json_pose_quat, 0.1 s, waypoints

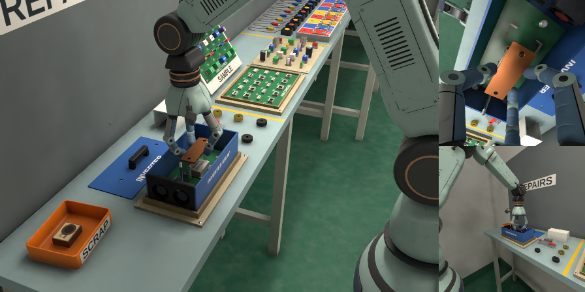R 416 -33 78, -8 0 -100, 100 0 -8, 39, tips 0 -32 146, 21 15 145, -21 14 145. Base. Camera 48 700 613, 33 -77 -54, -92 -39 0
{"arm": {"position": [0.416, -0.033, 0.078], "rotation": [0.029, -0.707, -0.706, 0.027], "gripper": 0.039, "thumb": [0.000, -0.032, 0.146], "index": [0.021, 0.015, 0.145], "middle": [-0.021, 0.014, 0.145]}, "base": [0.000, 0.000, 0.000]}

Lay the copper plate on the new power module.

{"arm": {"position": [0.416, -0.033, 0.074], "rotation": [0.027, -0.707, -0.706, 0.030], "gripper": 0.025, "thumb": [0.000, -0.026, 0.145], "index": [0.018, 0.010, 0.143], "middle": [-0.019, 0.010, 0.144]}}
